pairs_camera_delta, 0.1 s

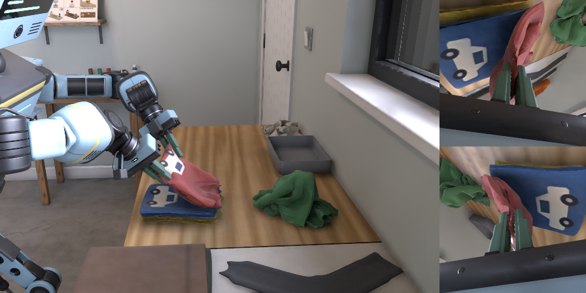R -143 79 1096, 59 58 56, -80 53 29, 8. L -125 25 1228, 51 85 -13, 80 -53 -29, 8. Base. Camera 602, 0 -93 -36

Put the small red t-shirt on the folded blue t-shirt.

R: position x=-8 y=+11 z=+4 rotation rx=+0.0 ry=+1.2 rz=-1.7 grip=-4 | L: position x=-8 y=+10 z=+5 rotation rx=+0.0 ry=+0.7 rz=-1.9 grip=-3 | base forward=+0 left=+0 turn_left=+0.0
